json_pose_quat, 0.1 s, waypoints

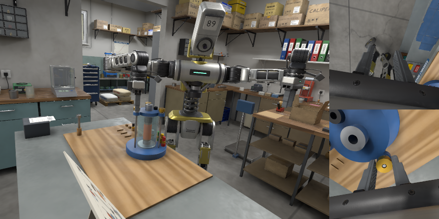R 418 -310 1083, 0 0 -100, 99 16 0, 29. L 402 350 1151, 0 0 -100, 59 -81 0, 37. Base. Camera 1218 -205 1301, -96 2 -26, 0 100 9
{"right": {"position": [0.418, -0.310, 1.083], "rotation": [0.000, 0.647, 0.762, 0.001], "gripper": 0.029}, "left": {"position": [0.402, 0.350, 1.151], "rotation": [0.001, -0.950, -0.312, 0.001], "gripper": 0.037}, "base": [0.000, 0.000, 0.000]}

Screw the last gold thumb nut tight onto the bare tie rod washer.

{"right": {"rotation": [0.000, 0.722, 0.691, 0.001], "gripper": 0.019}, "left": {"rotation": [0.000, -0.951, -0.309, 0.001]}}
